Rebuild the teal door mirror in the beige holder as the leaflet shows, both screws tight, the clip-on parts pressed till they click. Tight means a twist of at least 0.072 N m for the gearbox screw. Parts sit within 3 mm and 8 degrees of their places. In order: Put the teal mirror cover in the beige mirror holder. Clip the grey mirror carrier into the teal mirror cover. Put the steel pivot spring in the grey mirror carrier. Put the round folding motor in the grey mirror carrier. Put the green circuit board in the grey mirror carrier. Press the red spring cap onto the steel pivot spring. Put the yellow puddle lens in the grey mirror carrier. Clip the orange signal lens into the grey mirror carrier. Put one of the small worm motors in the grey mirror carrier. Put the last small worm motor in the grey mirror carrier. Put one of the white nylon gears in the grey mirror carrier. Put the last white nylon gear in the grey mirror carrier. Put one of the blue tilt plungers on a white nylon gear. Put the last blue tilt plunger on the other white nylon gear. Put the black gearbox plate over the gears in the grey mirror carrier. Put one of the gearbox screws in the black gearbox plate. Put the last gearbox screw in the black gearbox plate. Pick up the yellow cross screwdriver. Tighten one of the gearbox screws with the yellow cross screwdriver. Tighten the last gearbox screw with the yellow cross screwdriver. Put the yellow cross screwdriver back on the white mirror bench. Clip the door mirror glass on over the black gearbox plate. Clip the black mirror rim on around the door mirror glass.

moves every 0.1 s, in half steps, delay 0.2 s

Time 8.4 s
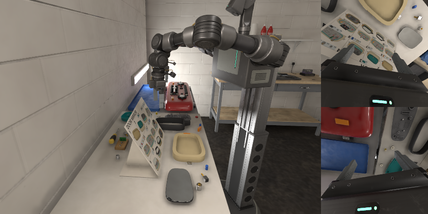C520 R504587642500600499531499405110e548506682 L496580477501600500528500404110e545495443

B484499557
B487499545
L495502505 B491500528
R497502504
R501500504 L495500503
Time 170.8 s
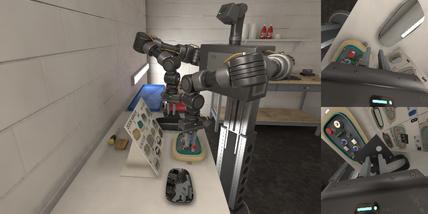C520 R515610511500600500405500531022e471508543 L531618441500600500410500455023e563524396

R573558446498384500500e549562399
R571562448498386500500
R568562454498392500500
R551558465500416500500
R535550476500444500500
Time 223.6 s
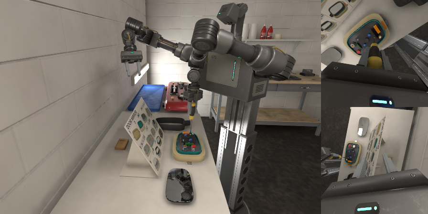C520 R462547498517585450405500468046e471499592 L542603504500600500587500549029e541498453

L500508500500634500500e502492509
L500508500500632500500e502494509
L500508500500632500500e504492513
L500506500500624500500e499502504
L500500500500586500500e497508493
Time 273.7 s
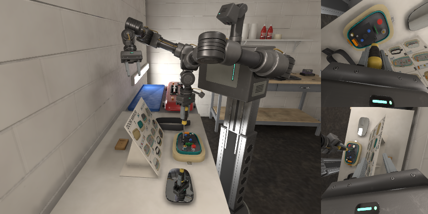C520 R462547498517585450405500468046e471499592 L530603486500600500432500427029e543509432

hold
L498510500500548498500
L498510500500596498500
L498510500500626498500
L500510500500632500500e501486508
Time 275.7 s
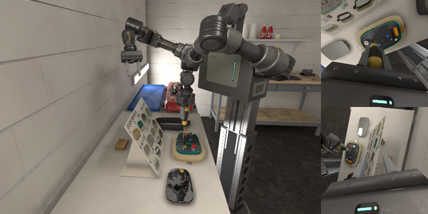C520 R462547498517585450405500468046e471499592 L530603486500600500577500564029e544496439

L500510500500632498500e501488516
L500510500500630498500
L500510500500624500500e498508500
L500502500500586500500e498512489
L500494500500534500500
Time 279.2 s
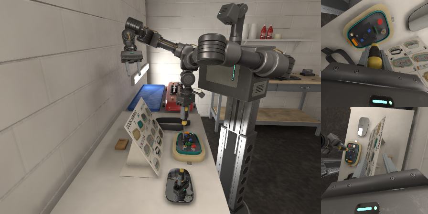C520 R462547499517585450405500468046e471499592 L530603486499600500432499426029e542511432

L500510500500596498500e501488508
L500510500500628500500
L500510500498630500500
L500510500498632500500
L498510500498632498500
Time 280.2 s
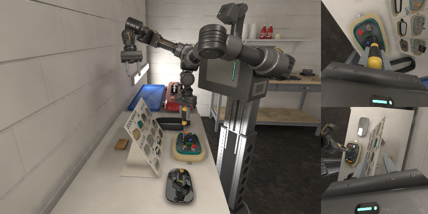C520 R462547498517585450405500468046e471498592 L530603486500600500433500574029e543504434

L498512500500632500500e500488512
L498512500500632500500e501484514
L500512500500632500500
L500512500500632500500
L500512500500634500500
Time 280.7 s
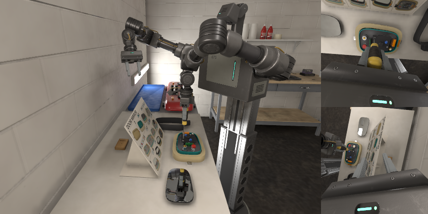C520 R462547498517585450405500468046e471499592 L530603486500600500533500595029e544499437

L498512500500634498500e499488514
L500512500500634498500e501486516
L500512500500632498500e501486516
L500512500500632500500
L500512500500632500500
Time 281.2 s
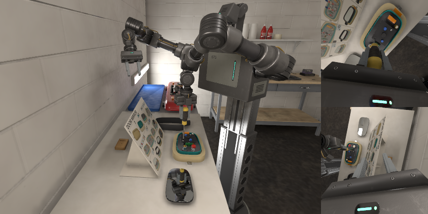C520 R462547498517585450405500468046e471499592 L529603486500600500599500516029e545495441

L500510500500624498500
L500502500500584498500
L500494500500532498500
L500492500502462500500e503496496
L502494500502410500500e500504488
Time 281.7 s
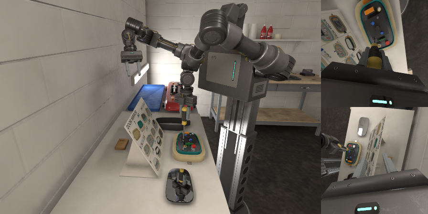C520 R462548498517585450405500468046e471499592 L530603486500600499575500434029e546491443

L502498500500380502500
L502500500500374500500
L500500500500372502500
L498500500502372502500e497516485
L500500500502370502500
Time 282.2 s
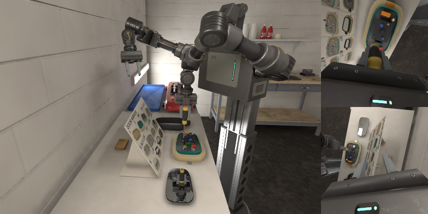C520 R462547498517585450405500468046e471499592 L530602486500600500600500507029e545493441

L500500498502372500500
L502500500502370500500e498516489
L500500498500370500500
L502498500500372500500
L500498500500372500500
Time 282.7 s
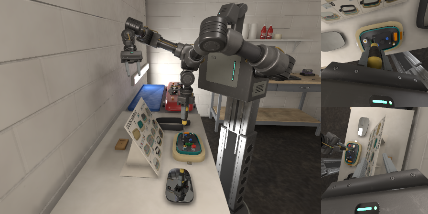C520 R462548498517585450405500468046e471499592 L529602486500600500542500591029e545497437

L500500500500370500500
L500500500500370502500e495516493
L502500500500370502500
L502500500500370502500
L502500500502372500500e499514492
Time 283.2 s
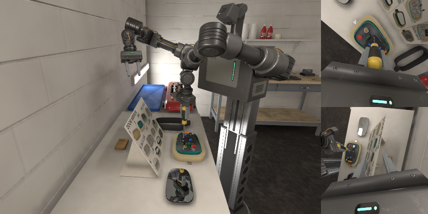C520 R462547498517585450405500468046e471499592 L529602486500600500440500580029e544502435

L500500500502372500500
L502500500502370500500
L502500500500370500500
L502500500500370500500
L500500500500378500500e497514495
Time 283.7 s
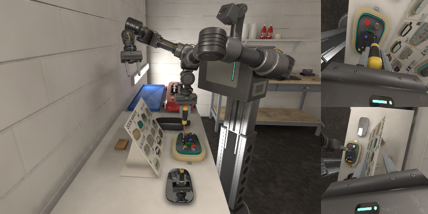C520 R462548498517585450405500468046e471499592 L530602486500600500401500486029e543506433

L500508500500418502500
L500516500500464502500
hold
hold
hold
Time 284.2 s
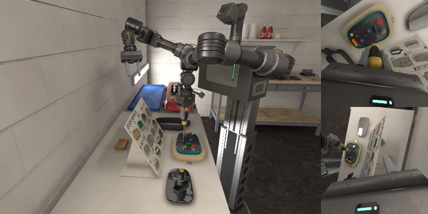C520 R462547498517585450405500468046e471498592 L530603486499600499432499426029e542510432

hold
L498512498500548498500
L498512498500596498500
L498512500500626498500e501490506
L500512500500630500500e501488508
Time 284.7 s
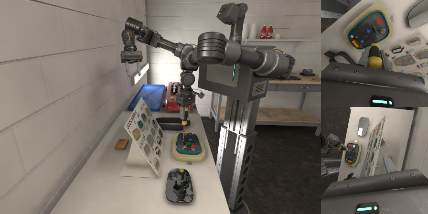C520 R462548499517585450405500468046e471499592 L530603486500600500421499439029e542509432

L500512500500632500500e501488508
L500512500500634500500e501490508
L498512500498632498500e500488510
L498512500498630498500e500488512
L500512500500632500500e500488510
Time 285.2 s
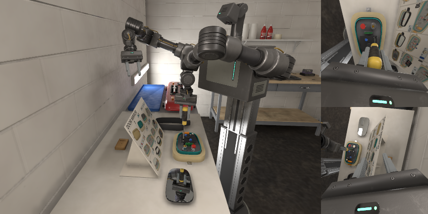C520 R462548499517585450405500468046e471499592 L530603486500600500408500539029e543505434

L500512498500628500500e501490508
L500512498500608500500e500492510
L498512500500584500500
L498512500500570500500
L498512500500566500500
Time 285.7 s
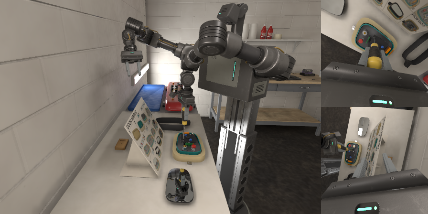C520 R462547499517585450405500468046e471499592 L530603486500600500481500598029e544501436

L500512500500566500500
L500512500500564500500
L500512500500564500500
L498512498500566500500
L498512498502566500500e501494506
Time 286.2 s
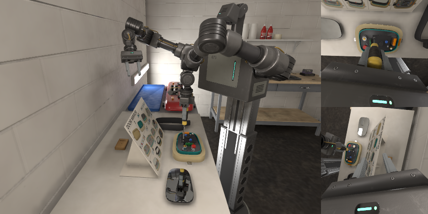C520 R462547499517585450405500468046e471499592 L530603486500600499533501594029e544499438

L498512498502566500500e501494506
L500512500500564500500
L500512500500566500500
L500512500500566500500
L500512500500564498500
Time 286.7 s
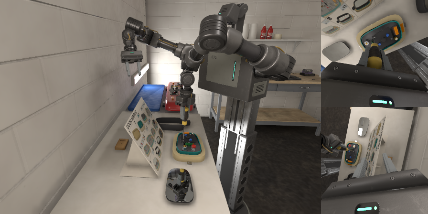C520 R462547498517585450405500468046e471499592 L530603486500600499575501566029e544496440

L500512500500550500500
L498500498500492500500
hold
hold
L500500500
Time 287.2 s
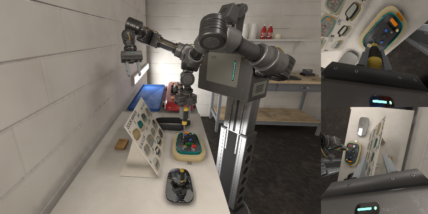C520 R462548499517585450405500468046e471499592 L530603486500600499589500545029e545495441

hold
hold
L500498500
L500494498
L500490498
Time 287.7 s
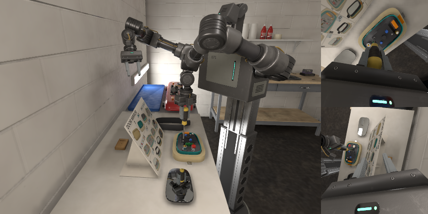C520 R462547498517585450405500468046e471499592 L529603486500600499588500548029e544496440

L500486500
hold
hold
hold
hold
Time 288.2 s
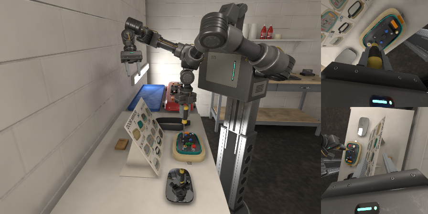C520 R462547498517585450405500468046e471499592 L529601486500600499588501547029e545494440

L494478499504484501500
L484456499508466501500
L470438498514434503500
L457438500520408502500e526484448
L447442500527390499500e525496442
L443448500527386495500
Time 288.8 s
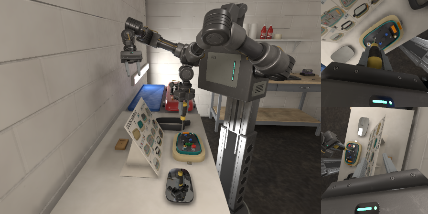C520 R462548499517585450405500468046e471499592 L526594486499600503576499565029e548491436

L441452499530384489500
L443456500531384485500
L445458500532388482500
L445456500535388476500
L445454500536388472500
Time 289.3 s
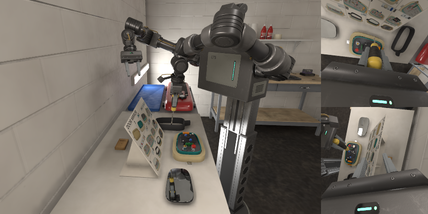C520 R462548498517585450405500468046e471499592 L513582486493597522493477597029e553493422

L445456500536392468500e505530471
L443456500538392462500
L443456500540394459500
L443454500541396455500
L445456500541400453500
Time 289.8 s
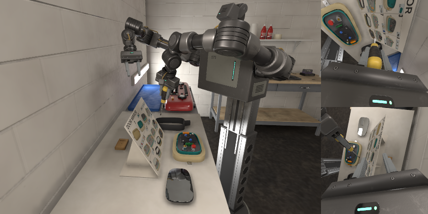C520 R462548498517585450405500468046e471499592 L500571486487590541416468543029e554501414

L445458500544404449500
L445460500545404443500
L445464500546406439500
L445470500547410435500
L443478500549414434500
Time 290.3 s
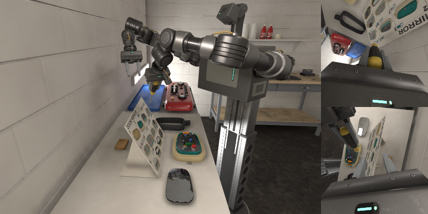C520 R462548498517585450405500468046e471499592 L486561486481579558409508459029e552511412

L445486498549418432500e483546517
L445498498550422428500e482546519
L450504497548428430500
L460508499539444442500
L472504499528462458500
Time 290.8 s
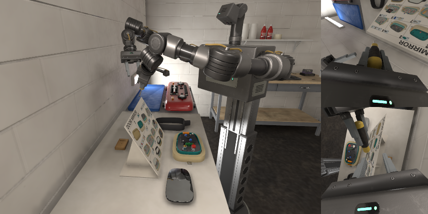C520 R462548498517585450405500468046e471499592 L473556485476565572475567430029e548522416

L486502501514480478500
L494500501506492491500
hold
hold
hold
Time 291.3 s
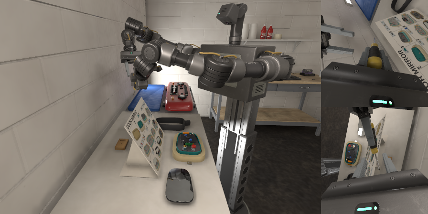C520 R462548498517585450405500468046e471499592 L466558485474558577518582445029e545527420

R504520489
R508540477
R512558466
R511562463
R511558465
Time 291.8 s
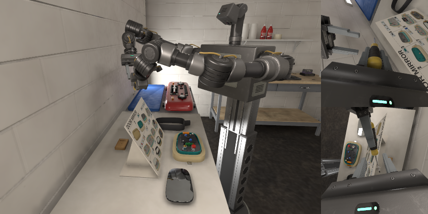C520 R463552496517585450405500468046e470500591 L466557485474558578518582445029e545527420

R511548472
R509528483 L502498500
R505512493
hold
R500500500
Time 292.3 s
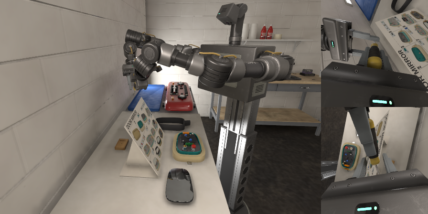C520 R465563489517585450405500468046e467507585 L466558485474558578518582445029e545527420

R500500500500500500460
R500500500500500500460
R500500500500498500460
R500500500500500500471
hold
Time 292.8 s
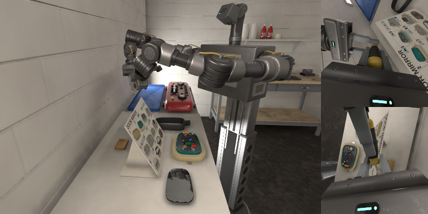C520 R465564489517585450405500468027e467507585 L466557485474558578518582445029e545527420

R502500500500500500500
hold
hold
L502500500500500500526
hold
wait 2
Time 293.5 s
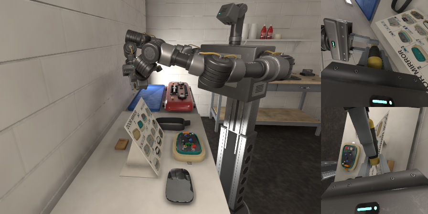C520 R465564489517585450405500468026e467507585 L466558485474558577518582445030e545527420

hold
R500498500
L504492491
L509480475
L515464452
L523450433
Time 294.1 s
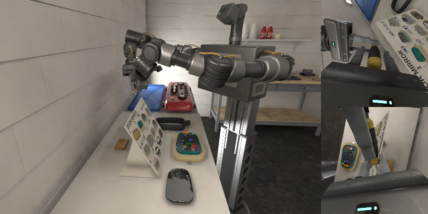C520 R465564489517585450405500468026e467507585 L467557485474558577518582445055e545527419

R495508505504502501500 L528452426496502501500
R481524515508504499500 L530472434489504502500e529456463
R462548532514508501500 L537504446477508502500e529458467
R440574548522510502500 L545538455463514503500e527454473
R428594558526514503500 L552566461452520505500e522456482
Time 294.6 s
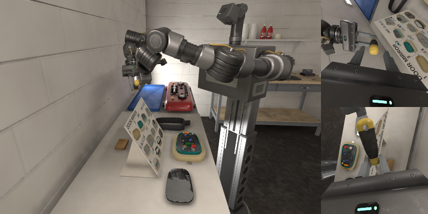C520 R464565490516586452405501469026e467507585 L472548470474559576517580443055e551520412

R426604559528516503500 L556578460446524504500e521458486
R428610558528516503500 L559580458445526502500e515456497
R431612556528514505500 L561578456443528500500e507458507
R433612557526514505500 L559578458445530498500e501458516
R433612555525516507500 L559576458446532494500e497454526
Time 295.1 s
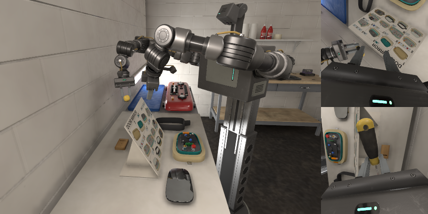C520 R448587503511594468402505480026e465513581 L484562460482583553503554416055e556510407

R435616555525516507500 L559576458447532492500e490462533
R438618551523514508500 L556570460449530490500e486464540
R443618546521512508500 L547558464459526490500e484472540
R448622541519512508500 L538542472469520492500e486480534
R455624534517510505500 L523526484481512494500
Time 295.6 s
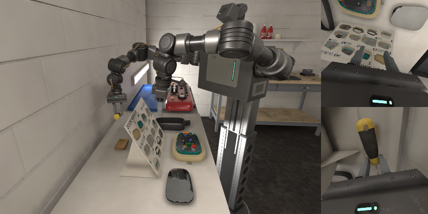C520 R432614516505599487400504493026e463524571 L498581451495599515481514403055e556501412

R465626526513508505500 L512512492491506496500
R477610516507506505500
R488586510503502505500
R495552505 L502500500
R500524500
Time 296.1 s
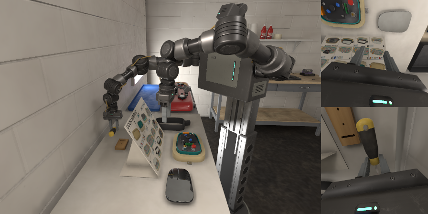C520 R422644523501600499400501501026e465544557 L503587447500600500471500404055e554498417

hold
hold
hold
hold
R500504500
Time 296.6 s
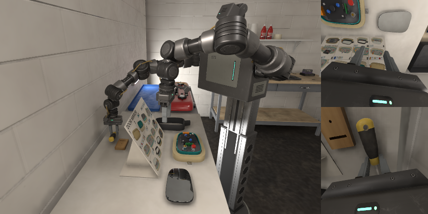C520 R422651524500600500400500501026e467549554 L503587447500600500471500404055e554498417

R500508500
R500512500
R500510498
R500512500
R500512500
hold
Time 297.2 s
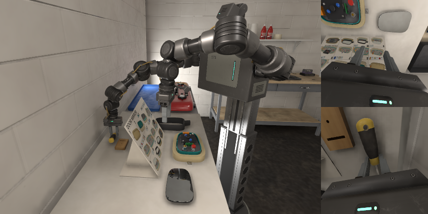C520 R422653524500600500400500501026e467551553 L503587447500600500471500404055e554498417

hold
R500500500
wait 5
R500500500500500500518
hold
hold
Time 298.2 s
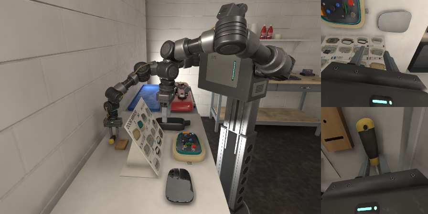C520 R422654524500600500400500501026e468552552 L503587447500600500471500404055e554498417

hold
hold
hold
R502492500
R502472500
R503448505
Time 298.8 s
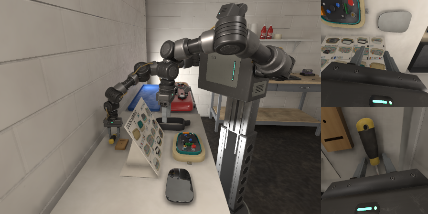C520 R421654524500600500400500501044e468552552 L503587447500600500471500404055e554498417

R511422518
R524406535
R540402558
R553412577
R557422586
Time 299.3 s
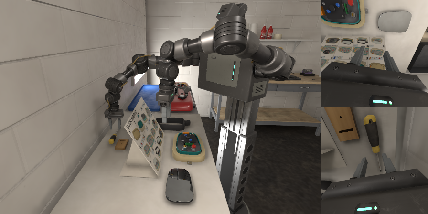C520 R424638528499600500400499501044e464540563 L503587446500600500471500404055e554498417

R554432579
R543448563
R531466542
R516484521
hold
